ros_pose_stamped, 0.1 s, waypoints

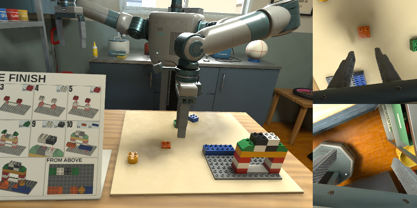R 484 -360 271, 0 0 -100, 0 -100 0, 128. L 662 281 79, 0 0 -100, -90 -43 0, 47. Base. Camera 1198 438 399, -83 -39 -39, -44 90 5
right_pose: {position: {x: 0.4839, y: -0.3596, z: 0.2707}, orientation: {x: -1.000, y: 0.000, z: 0.001, w: 0.000}}
right_gripper: {position: 0.1280}
left_pose: {position: {x: 0.6620, y: 0.2815, z: 0.0791}, orientation: {x: -0.846, y: 0.533, z: 0.002, w: 0.000}}
left_gripper: {position: 0.0466}
base: {forward: 0.0000, left: 0.0000, turn_left: 0.000}

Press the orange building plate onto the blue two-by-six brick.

right_pose: {position: {x: 0.4838, y: -0.3588, z: 0.2711}, orientation: {x: -1.000, y: 0.000, z: 0.000, w: 0.000}}
left_pose: {position: {x: 0.6737, y: 0.2466, z: 0.0663}, orientation: {x: -0.843, y: 0.538, z: -0.003, w: 0.000}}
base: {forward: -0.0001, left: 0.0002, turn_left: -0.001}
